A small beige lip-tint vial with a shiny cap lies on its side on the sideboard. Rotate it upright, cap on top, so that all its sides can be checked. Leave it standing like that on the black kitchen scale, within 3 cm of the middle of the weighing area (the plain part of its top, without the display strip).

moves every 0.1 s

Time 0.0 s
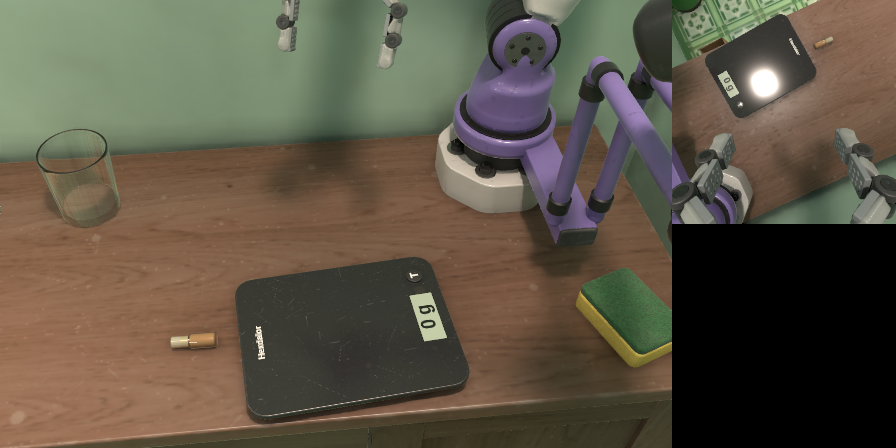C546 R499593399486589457404498527082

R500500500500500500495
R497503498501500498500
R493508494504501495489
R488515489507502491500
R482521484510503489491
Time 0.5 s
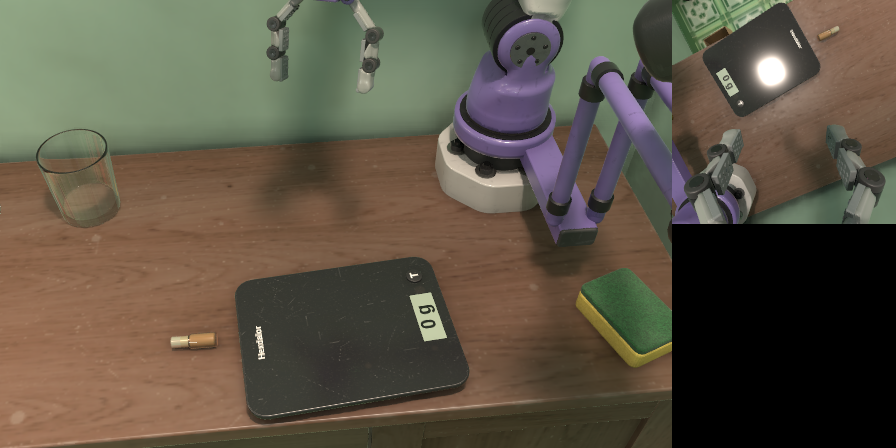C546 R494598395495594465404505529069

R479524480513505489500
R478525479514507490495
R478526479514509492500
R478526478514510495495
R478525478514512497500
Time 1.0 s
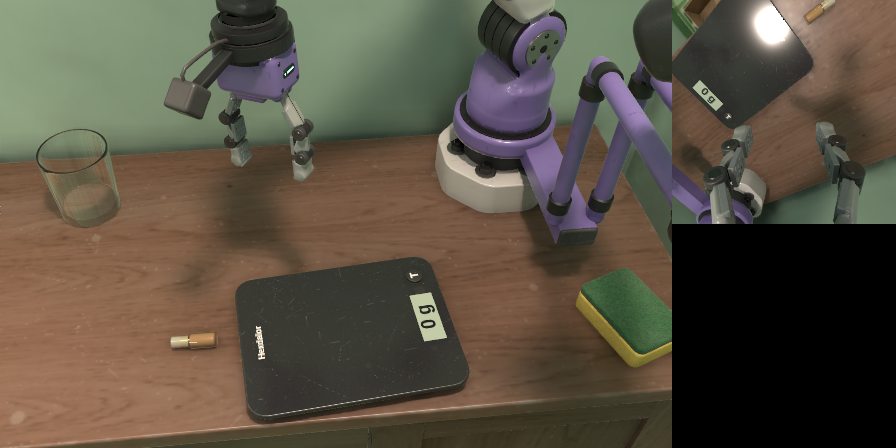C546 R482613383507599492412510546056

R478525478513513498495
R479525479511514499500
R480525479510516500495
R481524481509517501500
R483523482507518502500
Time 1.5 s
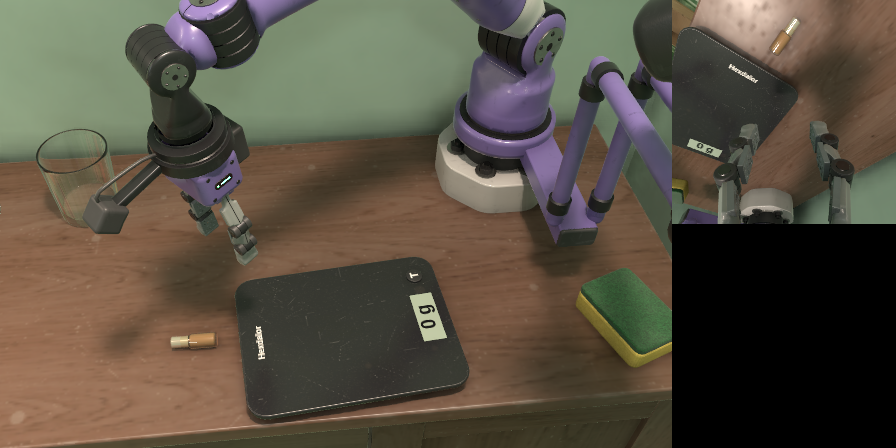C546 R472626372510599510429500571045

R484522484505518503500
R485520486503518503500
R487518488501519503500
R489516490500519503500
R490514492499519503500
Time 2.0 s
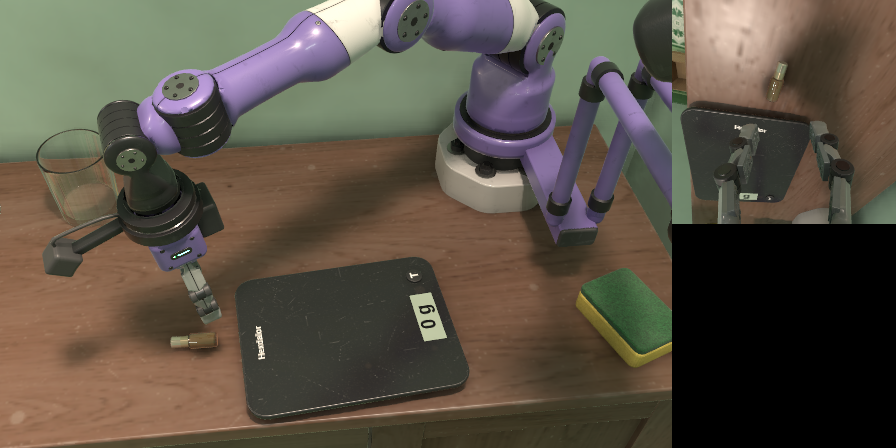C546 R465637365510599511459494591045

R492512493498519503500
R495511495496517502500
R497510496496515501500
R498507498497513500500
R499505499498510500500
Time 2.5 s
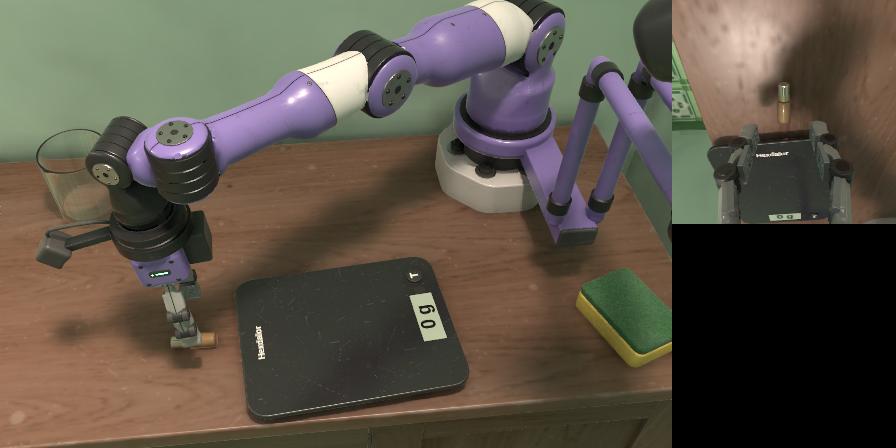C546 R463642363510599503485499599045

R499503500499506500500
hold
hold
R500501500
R501510500499499497500
R501519500499499494500
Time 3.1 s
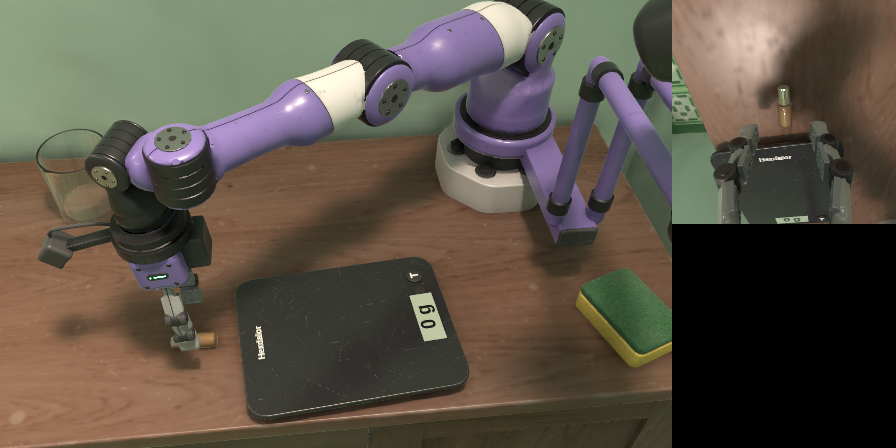C546 R463644363512599501490501599045

R500520500499500495500
R500516501499500497500
R500511500
R500506500
R500502500
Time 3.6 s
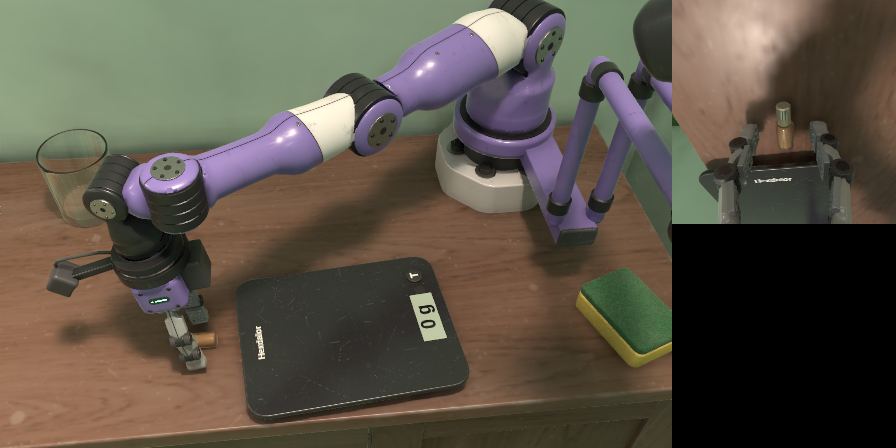C546 R463652363518598500490502599045

hold
hold
R500500500500500500460
R500500500500500500460
R500500500500500500460
hold
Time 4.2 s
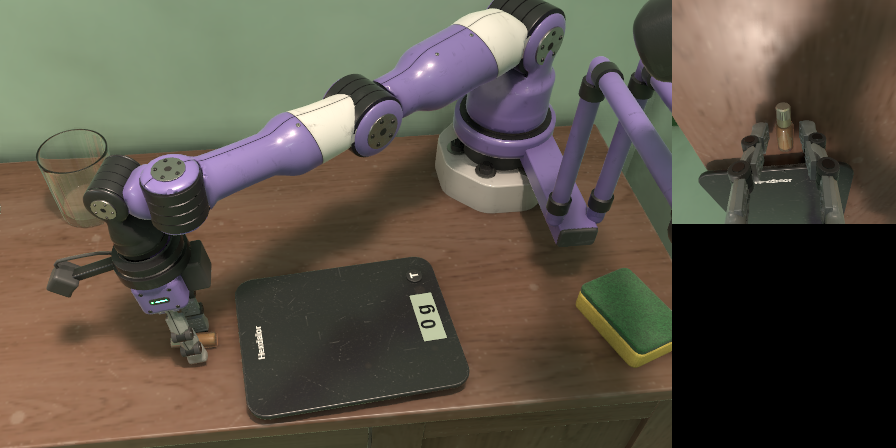C546 R463652363518598500490502599018

R500500500500500500470
hold
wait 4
R500498500501497500500
R500495500502493501500
R501492499503490502500
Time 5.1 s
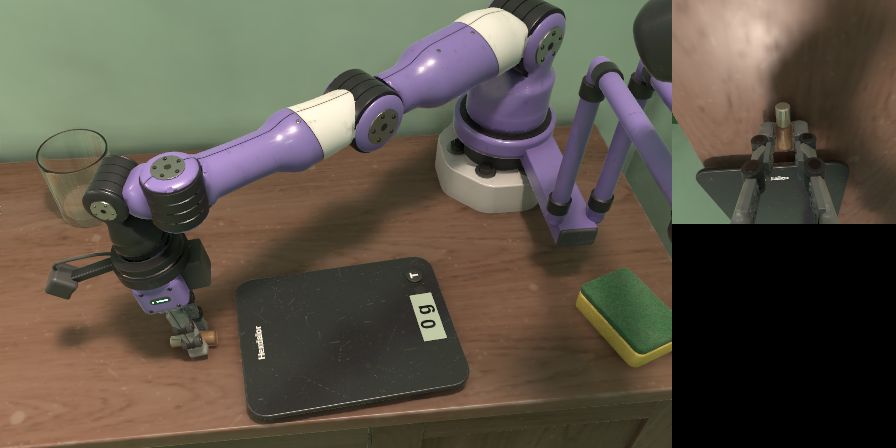C546 R463651363517599502485500599014

R502490499503487502500
R502489500503484501500
R503489500503482501500
R505489500502482501500
R506489500501482501500
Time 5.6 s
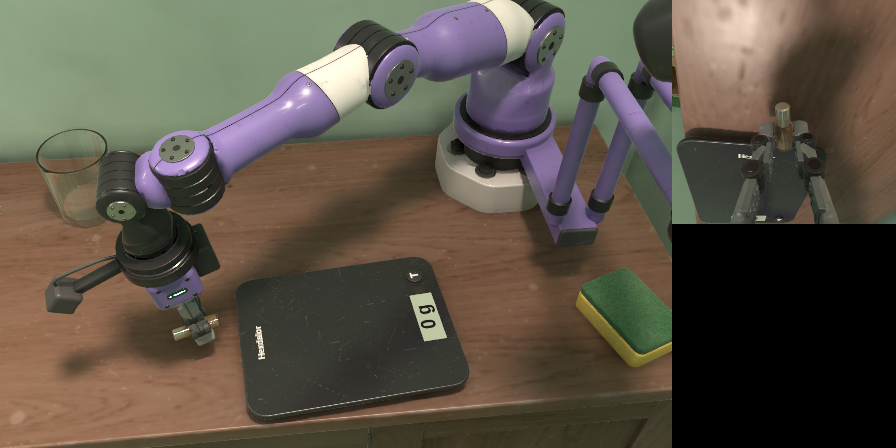C546 R465645363512599512455494589014

R507489500500482501500
R508490500500482500500
R509491500501483500500
R509491500501483500500
R508491500500482500500
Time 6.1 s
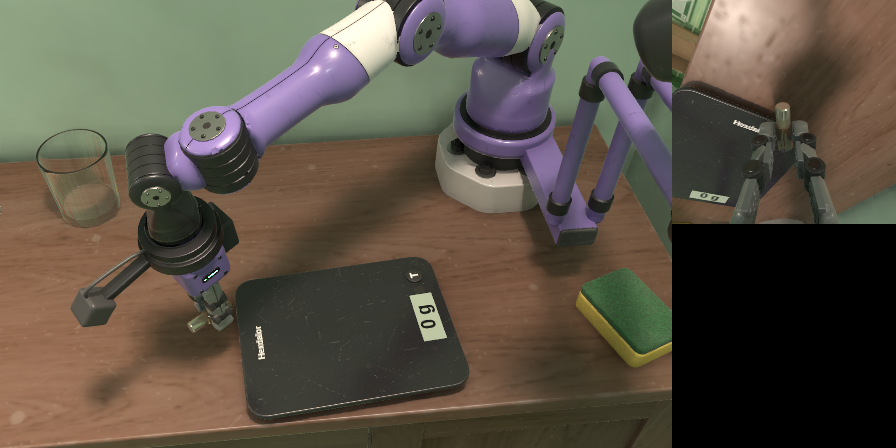C546 R469640363506599516428493569014

R508492501499482500500
R509493502497483500500
R509495502494483499500
R510496502492484499500
R512497502490486499500
